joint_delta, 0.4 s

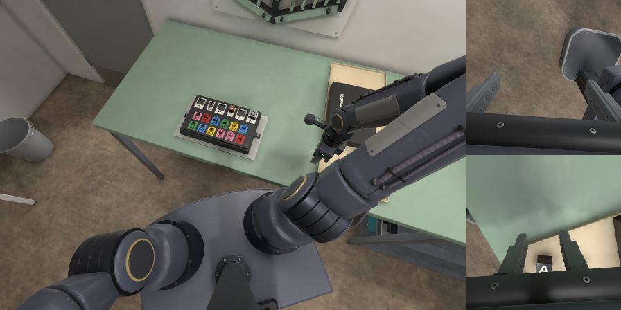R joints 53 16 11 135 -49 23 -41, 238 -376 76, 0 0 -100, 68 -73 -1, 41. L joints -7 -30 -33 106 -34 91 -20, 171 460 357, 0 0 -100, 10 -99 0, 110. Torso joints 574. Base. Head -15 66. Camera 28 -15 745, 39 -10 -91, -26 -97 0

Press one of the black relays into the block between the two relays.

R652500456492568433381500 B500500500
